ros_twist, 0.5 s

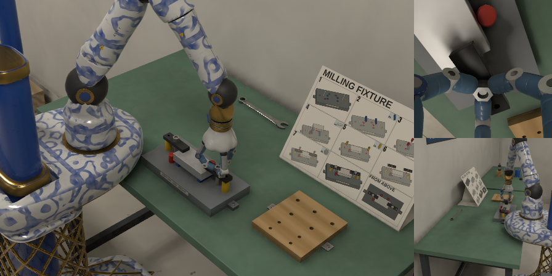R 263 -303 82, 0 0 -100, 54 -84 0, 13, tips 0 -15 134, 13 7 134, -13 7 134. Base. Camera -701 -1255 1196, 56 58 -60, 74 -67 4

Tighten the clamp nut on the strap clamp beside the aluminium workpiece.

twist: {linear: {x: 0.001, y: 0.000, z: 0.000}, angular: {x: 0.00, y: 0.00, z: -0.02}}
gripper: {position: 0.000}
thumb: {thumb_x: 0.000, thumb_y: 0.032, thumb_z: -0.029}
index: {index_x: -0.042, index_y: -0.024, index_z: -0.050}
middle: {middle_x: 0.040, middle_y: -0.023, middle_z: -0.047}
cmd_vel: {linear: {x: 0.000, y: 0.000}, angular: {z: 0.000}}
